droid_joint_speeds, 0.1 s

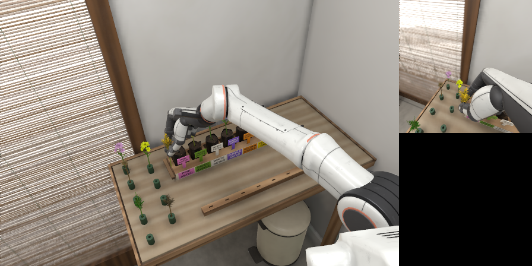R joints -15 2 97 10 49 -4, 624 272 203, -7 46 -88, 100 8 -3, 0, tips 21 56 176, 23 75 178, 9 64 89, -14 60 79, -31 59 72. Torso joints 341. Base. Camera -79 356 918, 70 -19 -68, -33 -94 -8

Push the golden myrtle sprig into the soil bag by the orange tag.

[0.49, -0.06, 0.05, 0.24, 0.23, -0.68, 1.00, 0.000, 0.000, 0.000, 0.000, 0.000, 0.000, 0.000, 0.000, 0.000, 0.000, 0.000, 0.000, 0.000, 0.000, 0.000, 0.000, 0.000, 0.000, 0.00]
